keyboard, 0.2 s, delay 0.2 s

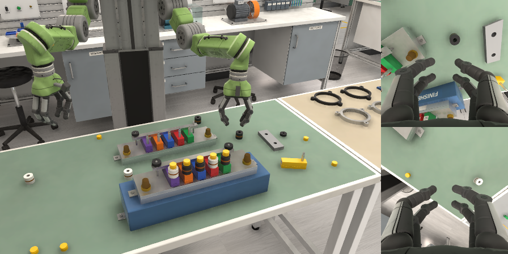R -429 517 906, 1 100 0, -44 0 -90, 29, tips 18 -22 146, 18 23 146, -18 22 146, -18 -23 146. L 156 580 998, -3 99 -16, 100 1 -9, 38, tips 18 27 147, 18 -27 147, -18 -26 147, -18 26 146. Base. Camera 680, 0 52 85, 100 0 0

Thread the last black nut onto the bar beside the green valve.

L> d51 f4 w10 q17
